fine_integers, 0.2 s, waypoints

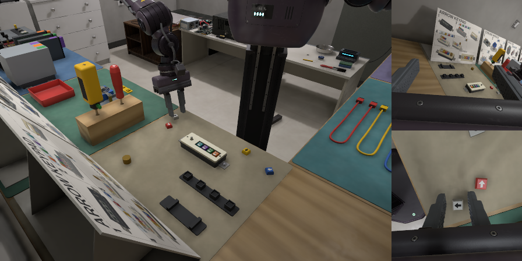R 326 -253 37, 17 18 -97, 73 -68 0, 32. L 528 299 272, 44 -90 -7, -82 -43 39, 110. Camera 1012 -11 501, -77 -20 -60, -25 97 0
32591,-25304,3711,-27694,-12031,-3531,3180,52778,29946,27247,16798,-6297,12153,11000

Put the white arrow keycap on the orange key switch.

32491,-25272,3487,-27749,-12066,-3494,3180,52762,29962,27257,16794,-6309,12167,11000
